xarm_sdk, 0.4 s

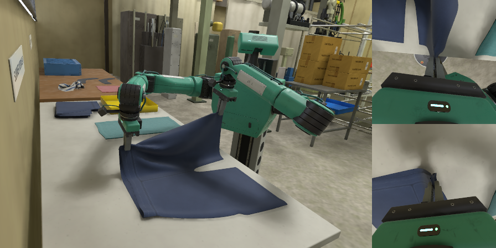R 734 -195 114, -7 -15 -99, -45 -88 16, 6. L 361 -6 222, -9 -15 -99, -45 -88 17, 4. Base. Camera 1342 440 513, -80 -50 -32, -56 83 9
right.set_servo_cartesian([734.4, -195.4, 114.4, 170.6, -0.4, -27.2])
right.set_gripper_position(43)
left.set_servo_cartesian([361.1, -6.0, 222.2, 170.2, 0.5, -27.2])
left.set_gripper_position(32)
base.move(0.0, 0.0, 0.0)

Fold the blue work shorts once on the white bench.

right.set_servo_cartesian([736.2, -192.7, 114.2, 170.3, -0.4, -27.1])
right.set_gripper_position(35)
left.set_servo_cartesian([362.8, -2.2, 221.4, 169.8, 0.3, -27.3])
left.set_gripper_position(15)
base.move(36.1, 69.8, -0.2)
